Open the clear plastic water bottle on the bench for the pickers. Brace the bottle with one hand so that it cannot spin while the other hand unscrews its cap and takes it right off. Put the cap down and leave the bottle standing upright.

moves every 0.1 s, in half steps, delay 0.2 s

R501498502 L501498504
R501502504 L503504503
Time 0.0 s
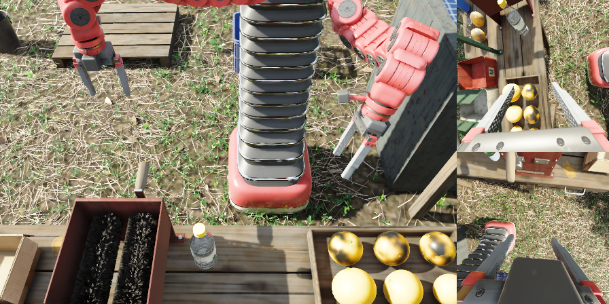C553 R417660418500600500400500501080e461598440 L561676371467590472502530595080e599638431

R501514504e499518498 L503516503e497518497
R503534503e499536498 L503534503e497536497
R502552501e499554498 L501552504e498554499
R502566501e499564498 L501566502e498566499
R501564502e499562498 L501566502e498564499
R501554504e499554498 L501554502e498556499
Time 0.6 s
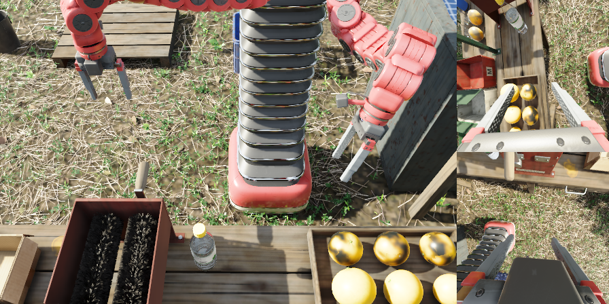C553 R417665418500600500400500501080e461602440 L561681371467590472502530595080e599642431

R501544504e499546498 L501544502e498548499
R501540504e499542498 L501538504e495544497
R502538501e499546496 L501538502e495544497
R502530501e499540496 L501530502e494538495
Le496526495
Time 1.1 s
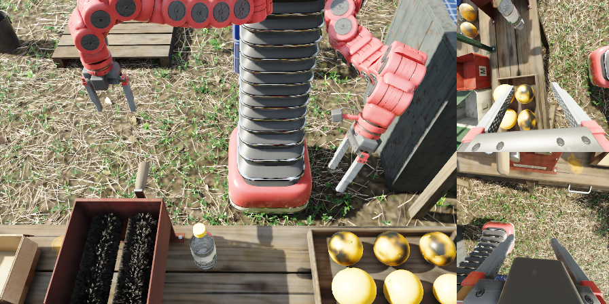C553 R417676418500600500400500501080e461613440 L561692371467590472502530595080e599653431

hold
L501500504
hold
hold
hold
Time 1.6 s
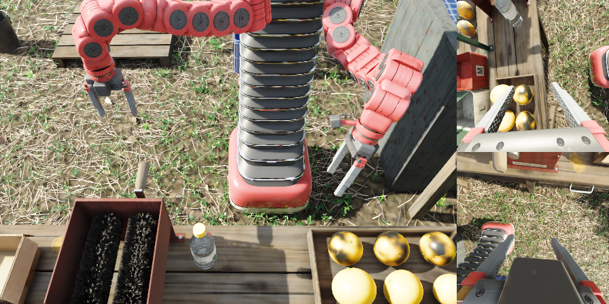C553 R417680418500600500400500501080e461618439 L561696371467590472502530595080e599658430

R509496483498500501500 L491500492489524493500
R521490460495500504500 L482500482478552484500e470498490
R537486428494500506500e529500470 L470500469464584471500e452494485
R548482404490502507500e540506461 L462500459455608462500e438494483
R561480385488502510500e549508454 L457500457449622455500e434496476
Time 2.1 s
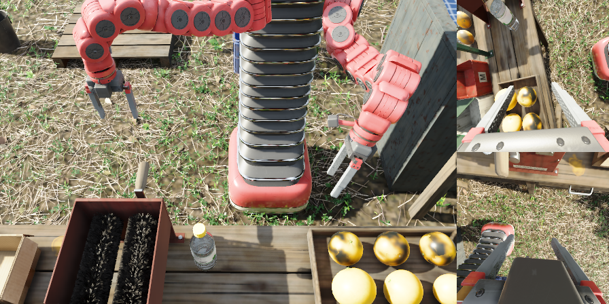C553 R419680415499600499400499501080e462617439 L559697369467590472518536592080e597658430

R571480376486502510500 L456496459447630451500
R584482370483502512500 L458490465449634449500
R590484370480502510500 L458486473452634446500
R597488372478504511500 L461482481454636445500e430472482
R601494377476504511500 L462476486458636444500e420456493
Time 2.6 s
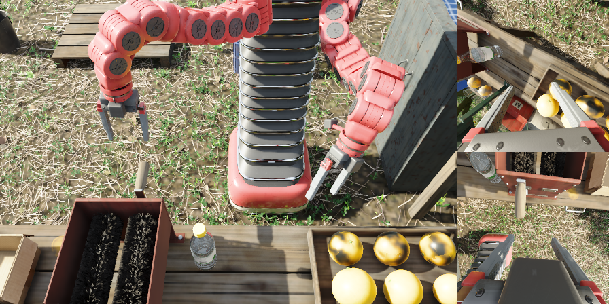C553 R431676391492599491400493503080e471618430 L551697361469590469586541531080e586657425

R609502385474504510500e588536473 L463474495462636443500e415446501
R616512394470504511500e591558483 L467472502464636444500e413442503
R623526404469504509500e595570496 L467470510466638443500e418444504
R624538418469504507500 L469468514471636446500e422444505
R603536439472504504500 L477474515478612455500e439456504
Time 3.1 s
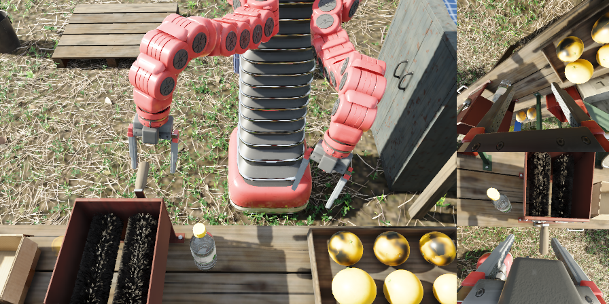C553 R451677368484596476401486508080e488622424 L543692358474592470580503440080e571650423

R572530461476504503500e548562521 L483478512484584467500e453464502
R550526480482504501500e511576524 L489484512488562474500e467478502
R540526488484502501500e482590522 L491486511492552480500e473478502
R541530490485500500500e467590523 L490486509492548481500e475480501
R541532492485498500500e461582522 L490486509492548481500e475480501
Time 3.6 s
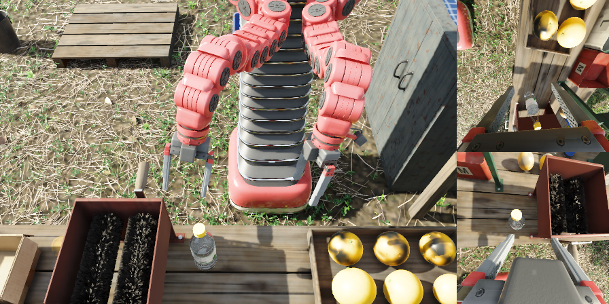C553 R468684357481590461402485513080e501635427 L539688360480594473524478406080e560641425

R541542498485498498500e443586532 L491484511492554480500e474478504
R540554507482500495500e425590542 L490482514491562478500e472474504
R537564512479500494500e417594548 L490480516490566476500e466472506
R536572516477498492500e418596554 L486478517490574474500e466466506
R530588522472496490500 L484474522491592469500
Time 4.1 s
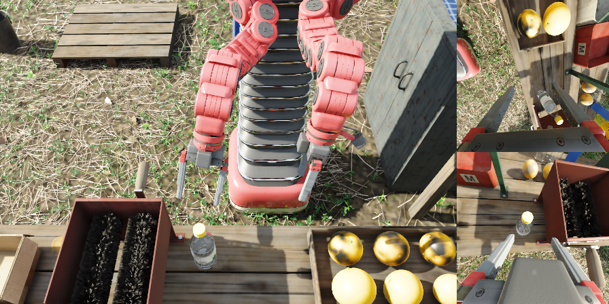C553 R475691355480585451402486515080e493652433 L538686362483595474485472405080e555637426

R525598528466496485500 L481470527489614464500
R516588524464494484500 L483468528490622459500
R510566518468494485500e455618566 L484468530490620461500e440416531
R503536510478496488500e479590534 L485470526493606469500e440418531
R499510502485498492500 L487478527496588474500
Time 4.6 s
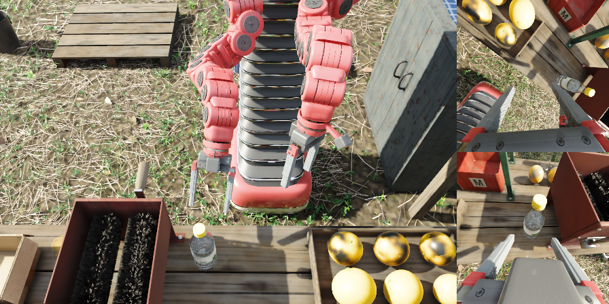C553 R480708359486574435401495516080e476671447 L534681366489597477424477439080e550634427

L492490521499560482500
L499494511499532490500
R500498500
hold
R501496504
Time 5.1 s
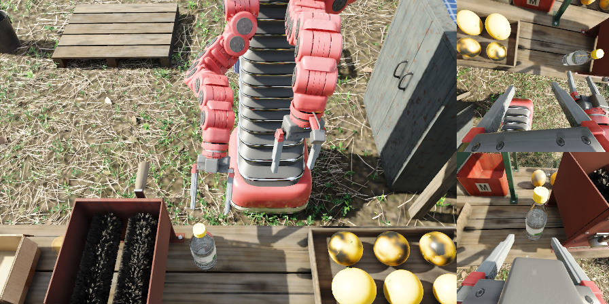C553 R481712359490569429401500514080e474682452 L532677369492597479403487480080e543624431

L501496504
hold
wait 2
R505494503 L506496505
L506494505
hold
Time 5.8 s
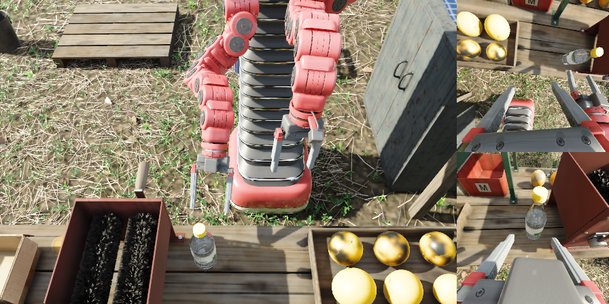C553 R480712359490569429401500514080e473683453 L532677369492597479402488482080e542624431

hold
hold
R496510489
R489524472
R485542450
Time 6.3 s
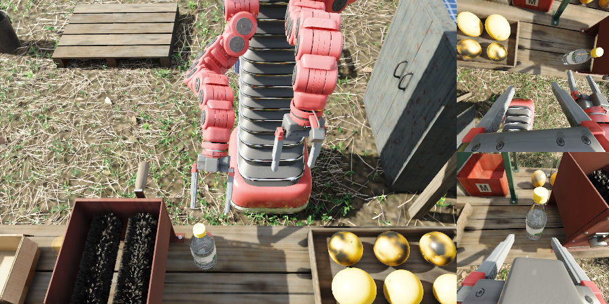C553 R481711359490569429401500514080e474682452 L532677369492597479402488482080e543624431

R482552434
R483560424
R486560421
R488558426
R491552436
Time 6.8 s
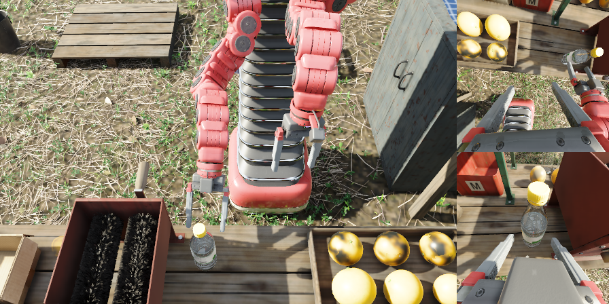C553 R477721348490570429401501514080e478685446 L532677369492597479402488482080e543624431

R497540449
R500530465
R503514476
R503508491499500502500
hold
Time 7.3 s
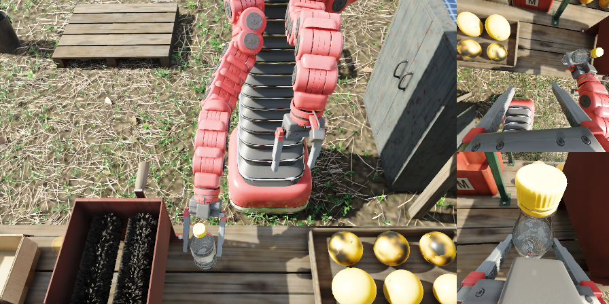C553 R475730337490570429401501514080e487685436 L532677369492597479402488482080e543624431

hold
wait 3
R498496501
hold
hold
R499496502
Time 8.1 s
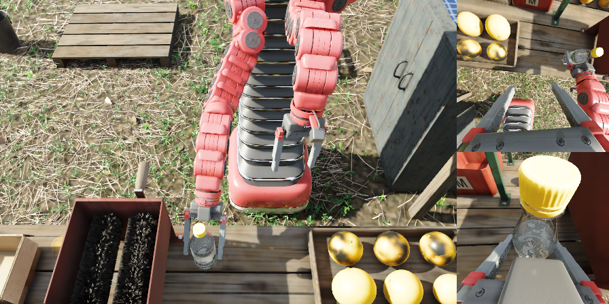C553 R475731336490569429401500514080e489685435 L532677369492597479402488482080e543624431

hold
hold
R501496502500500500496
hold
R502496501500500500496
R502496501500500500496
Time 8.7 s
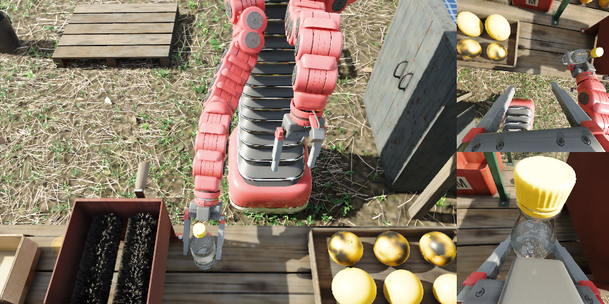C553 R475731336490569429401500514076e488685435 L532677369492597479402488482080e543624431

R502496501500500500496
R501496502500500500496
R501496502500500500496
R501496502500500500496
R501496502500500500496
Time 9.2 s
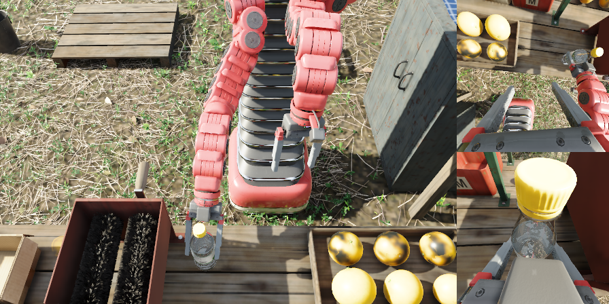C553 R475731336490569429401500514065e489685434 L532677369492597479402488482080e543624431

R501496502500500500496
R499496504498500501496
hold
R503492503500500500496
R507486504
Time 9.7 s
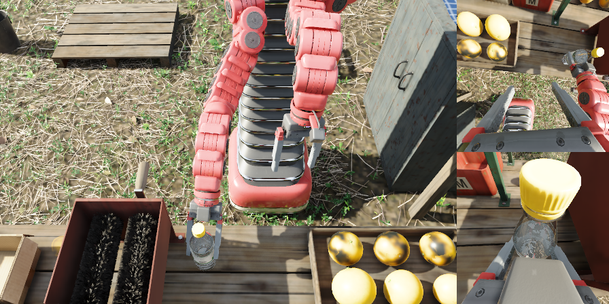C553 R475731336490569429401500514062e488685434 L532677369492597479402488482080e543624431

R522476510499500502505
R543466516495496504500 L503498503
R567466528491492505500
R593468537487484506500
R608476540485480507500
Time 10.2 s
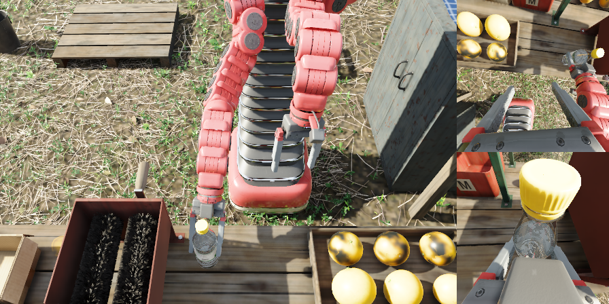C553 R478728337490568428401499513061e488685436 L532677369492597479402488482080e543624431

R616484544483478507500
R620486543481478508500 L501502502
R621492547483478507500e518534547 L500510500
R621492547483480507500e526528538 L499520498
R621496547485482507500 L499530496
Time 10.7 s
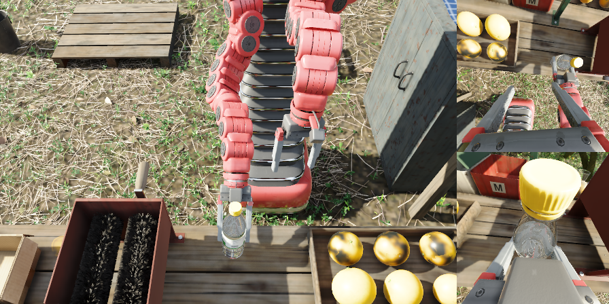C553 R498725344495561421400495502061e490692446 L532677369492598479402488482080e543624431

R616494544489486505500 L498536494
R607496543491488505500 L498538492
R590496535 L498536494
R571494528 L499530496
R548496521 L499522498
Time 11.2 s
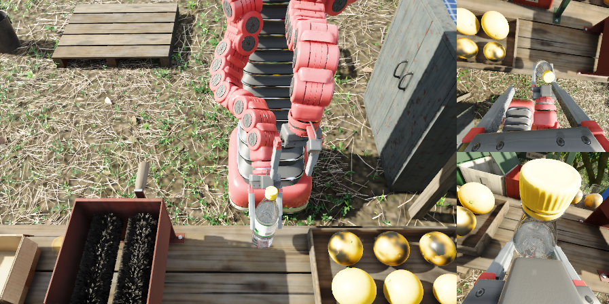C553 R520725352501554416401490492061e495697453 L532684368492598479402488482080e543627430

R529496514
hold
hold
hold
hold
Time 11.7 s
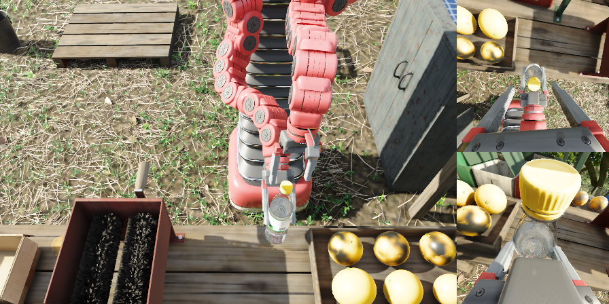C553 R528725355502553415401490491061e501699455 L531688367492597479402488482080e543630430

hold
hold
L499498504
hold
hold
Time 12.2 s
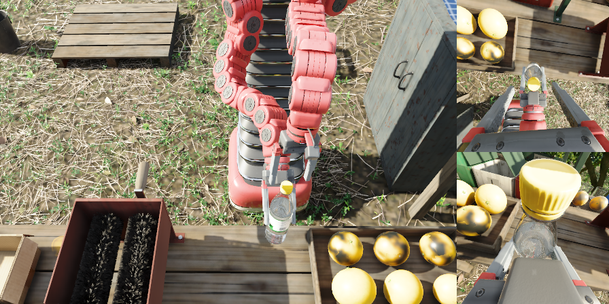C553 R528725355502553415401490491061e501699455 L531688367492597479402488482080e543630430

L499506502500502500466
L498516501499506498500
L498524499499508498500
R501496502 L498528499499510498500
L498526499498510499500
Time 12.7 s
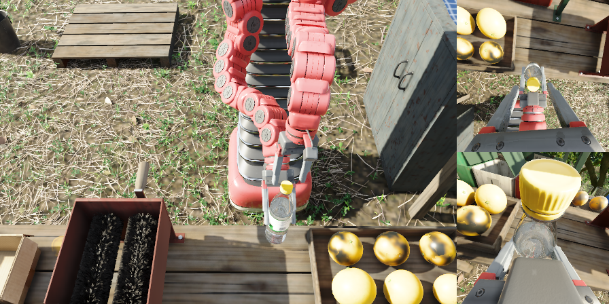C553 R528725355502553415401490491061e501699455 L531689367492597479402489483053e542630430

L499520498498508499500
hold
L500504500
hold
hold
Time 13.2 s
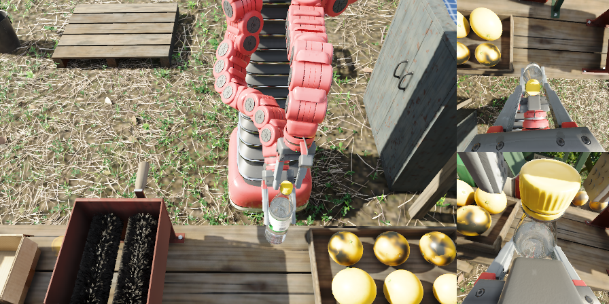C553 R528725355502553415401490491061e501699455 L530694366492597479401490489046e543634430

hold
L501496504500500500460
L501496504500500500460
L501496504500500500460
L501498502500500500463
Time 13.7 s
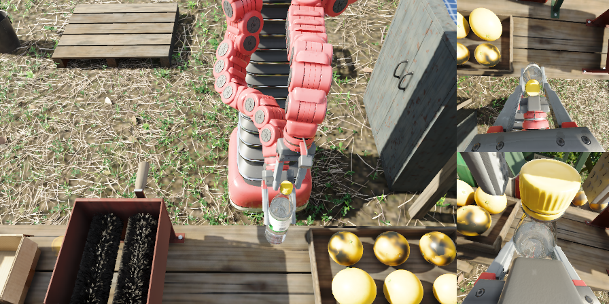C553 R528725355502553415401490491061e501699455 L530694366492597479401490489045e543634430

hold
hold
L503498503501498502500
R501494504498500501500 L503496503501486504500e498486499
L503496503502468508500
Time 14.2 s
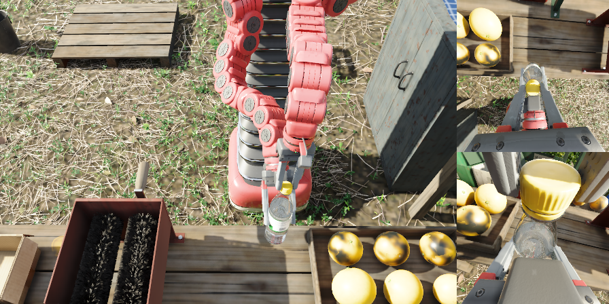C553 R528725355502553415401490491061e501699455 L530694366492598479401490489030e542634429

L501496504504442513500
L499498504507418517500
R501496502500502500505 L499498504509394522500
L501496504510374526500e498492494
L501496504511360530500
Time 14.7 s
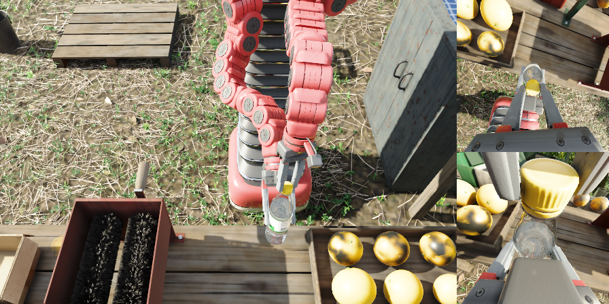C553 R528725355504553415401490489060e500699455 L530694366492597479410484460030e542631430

L502496506512356532500
Re503498497 L502496506512354532500e502500493
L502496506514354531500
L502498506514354531500
R501496502e505498494 L501496504512354532500e504502493
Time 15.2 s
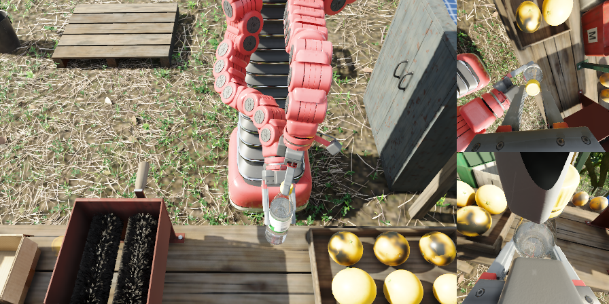C553 R528725355503553415401490491060e500699455 L530694366492597479483478404030e541629430

Re501498498 L501496504514354531500
L502496506514354531500
L502496506512354532500e502502493
L502496506512356532500
L500498506512356532500
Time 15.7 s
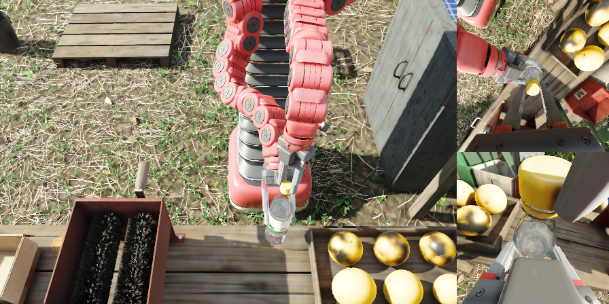C553 R528725355502553415401490491060e500699455 L530694366492597479574492434030e541629430

L499496504514354533500e503504491
L499496504514354533500
L501496504512354534500
Re505498496 L501496504512354534500e505500494
L499496504512354532500
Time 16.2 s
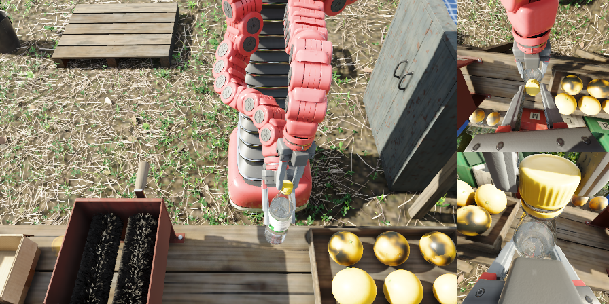C553 R528725355502553415401490491060e500699455 L530693366492598479596513525030e541630430

L499496504512356532500
Re503498497 L499496504512356532500e505502496
R501496502 L499494504510354533500
L501494504511354534500
Re505498494 L501494504510354533500e503504497
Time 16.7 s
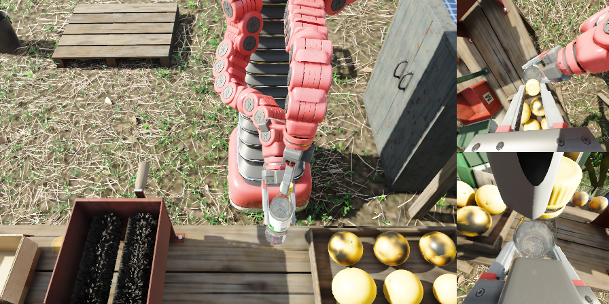C553 R528725355503553415401490491060e500699455 L530693366493598480528522593030e541629430

R501496502501502502500 L501494504510354533500
L501494504512354532500
L501494504511362530500
L502490506509398522500
L502484508
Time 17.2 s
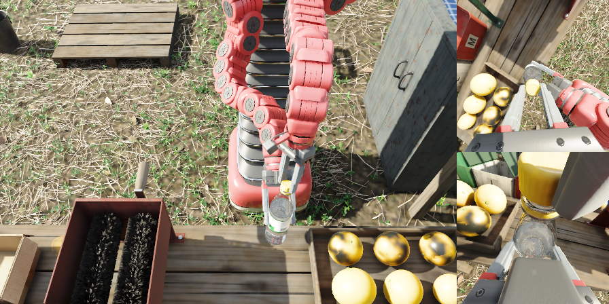C553 R528725355502553415401490491060e501699455 L530693366491597479434510574030e542629430

L502478508502474506500
L503472510
R501496504500498500500 L503472510
L502474508
L502482506
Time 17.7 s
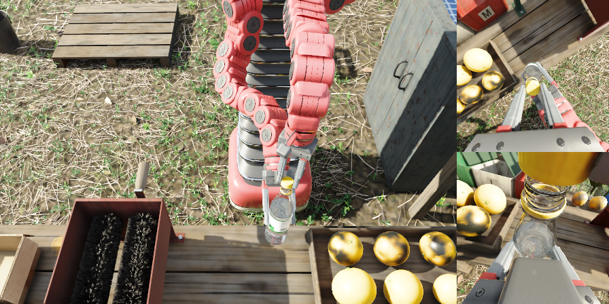C553 R528725355502553415401489492060e501699455 L530690367491597479412502547030e541626431

hold
hold
hold
R489494497
R472494492
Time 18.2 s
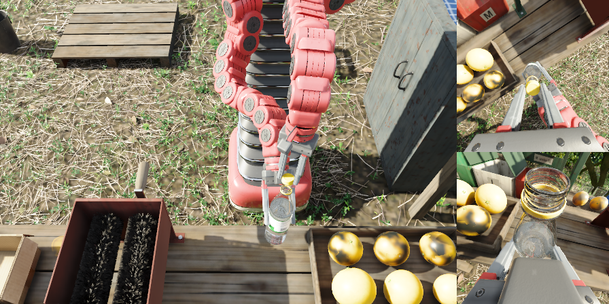C553 R528725355502553415401490491060e501699455 L530687368492597479412502547030e541625432

R450494482502502499500
R432494477501504498500 L502498501
R418494471505508496500 L504502493
R406492466505510496500 L507510481498500501500
R398492462509512495500 L508528472
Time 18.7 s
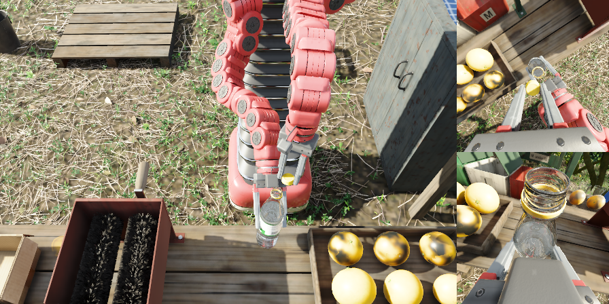C553 R520725352502554416401490492060e497698454 L531687367492597479412502547030e541625432

R394494461509514495500 L509548468495498504500
R393496464511516495500 L507572469494498506500
R393494464513516494500 L508590470492498507500
R391496464514518492500 L507608475490498507500
R395498465514520492500 L506622479490496507500
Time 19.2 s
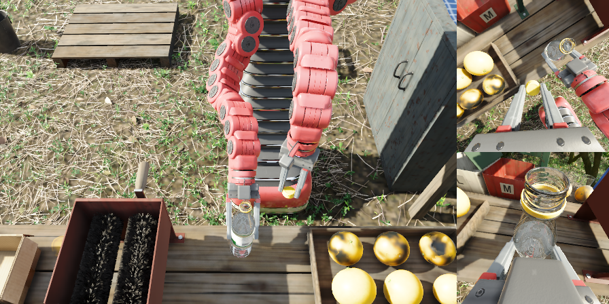C553 R500725344497560420400494500060e490694448 L531696361490597477411502546030e543626427

R402502467514520492500 L505628484490496507500
R414506472513518494500 L503632489490496507500
R435514478509514495500e505474463 L504632493492498507500e514598492
R452522487508508498500e510476465 L503632497493498504500e512598486
R475522493 L504622499
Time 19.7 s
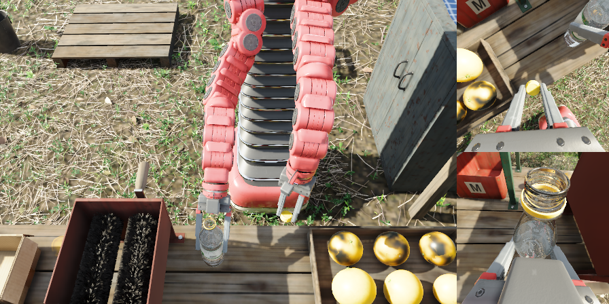C553 R480726337491567427401499512060e488687438 L532720357487595472410501544030e547638424

R487522500 L502608501495500504500
R499512502 L503588503497500503500
L503568503
L503550503
L501536504
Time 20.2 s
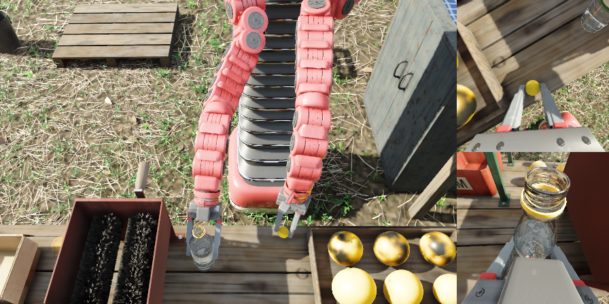C553 R475731335490569428401500514060e489685435 L532742356485594469410500544030e549654422

L501518502
hold
L501502504
hold
hold
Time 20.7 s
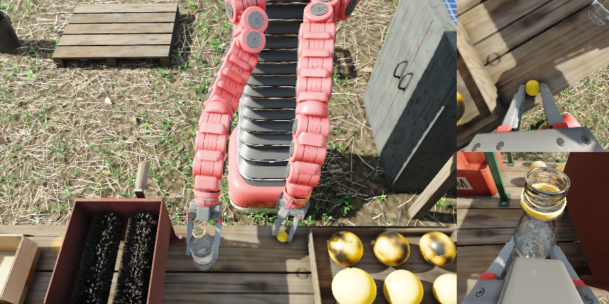C553 R475731336490569428401500514060e489685435 L532748356485594469410500544030e550661422

R501500502500500500520 L503500503500500500530
hold
hold
hold
L501496504
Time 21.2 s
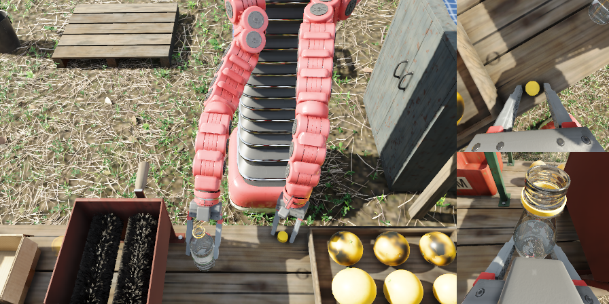C553 R475731336490569429401500514070e489685435 L532749356485594469410500544053e550662422

hold
R502494506 L502490506
R502490514 L504476507
R503480530 L507456510
R505468551 L506436513
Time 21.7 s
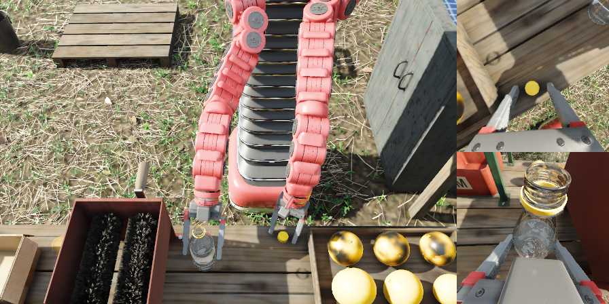C553 R475731336490569428401500514080e489685435 L532748356485594469410500544060e550661422

R507454571 L507416515
R514442586 L505400511e491430519
R516432593 L504392511e492446523
R519426597 L504388507
R515432591502500499500e457486538 L504396507e489472524
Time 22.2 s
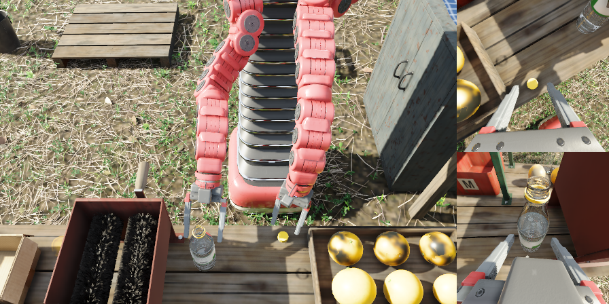C553 R476723347489569428401500515080e481686444 L533735358484594469410500544060e549648424

R515440577e458470542 L502410501
R511458555 L504436501
R506476534
hold
R502492506 L502490501
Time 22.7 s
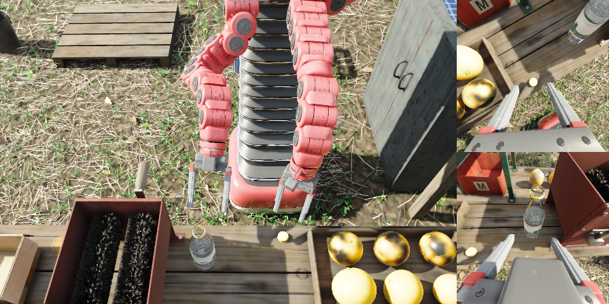C553 R479712362489569428401499515080e471682455 L533717359485594469410500544060e547641429

L502494501
hold
hold
hold
hold
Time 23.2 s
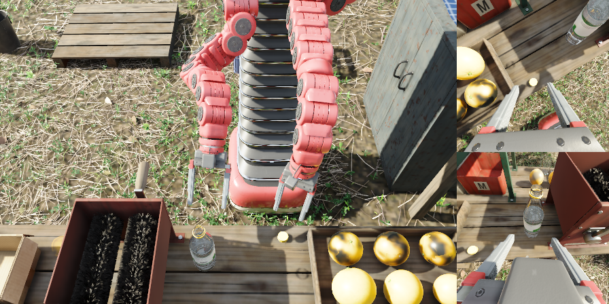C553 R479711363489569429401500515080e470681456 L533716359485594469410500544060e547640429

R504496501 L502496501
L504496501
R505496503
hold
hold
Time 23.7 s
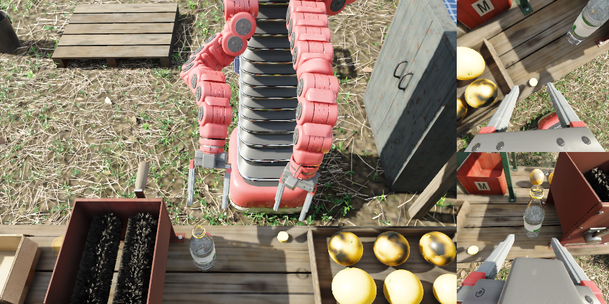C553 R479711363490569429401500514080e470681456 L533716359485594469410500544060e547640429

hold
hold
L501498502
hold
hold
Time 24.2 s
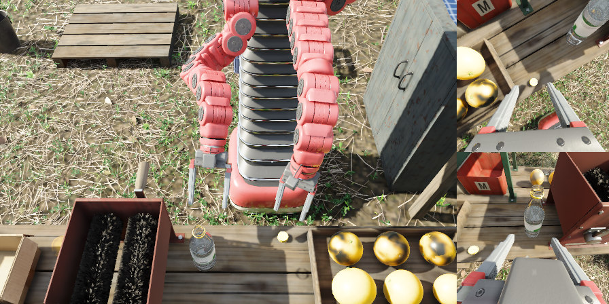C553 R479711363490569429401500514080e470681456 L533716358485594469410500544060e547640429

hold
R502496501
hold
hold
hold
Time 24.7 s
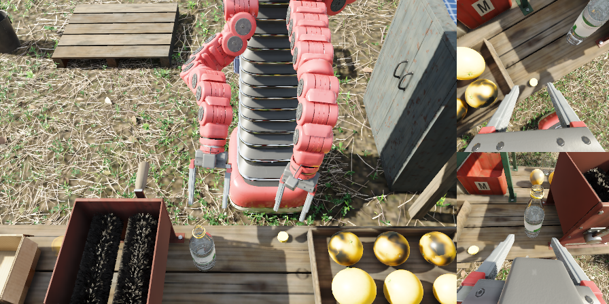C553 R479711363489569429401500514080e470681456 L533716358485594469410500544060e547640429

hold
hold
hold
hold
hold
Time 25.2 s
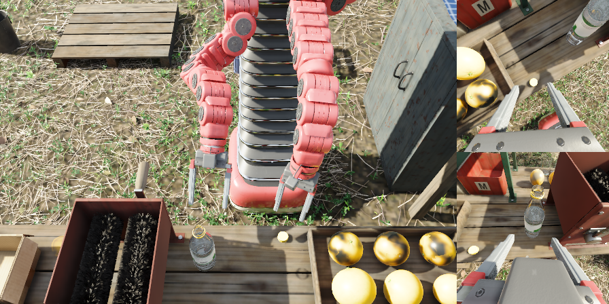C553 R479711363490569429401500514080e470681456 L533716358485594469410500544060e547640429

done
